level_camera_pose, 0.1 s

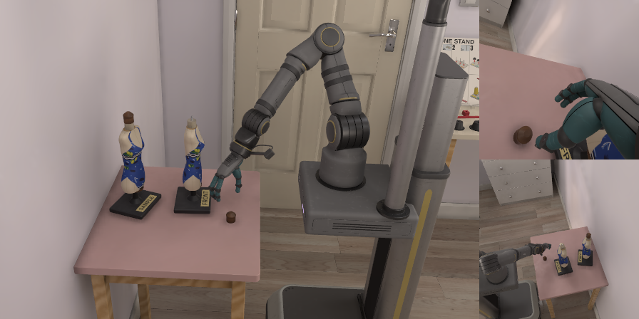R -11 786 1182, 2 100 -3, -81 0 -59, 58, tips 13 4 105, 20 75 105, 5 75 105. Base. Camera 1627, 1 50 87, 100 -3 0
R497696546502600497419500441058t500500500i500500500m500500500 B500500500

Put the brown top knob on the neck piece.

R500704547500600501422501437058
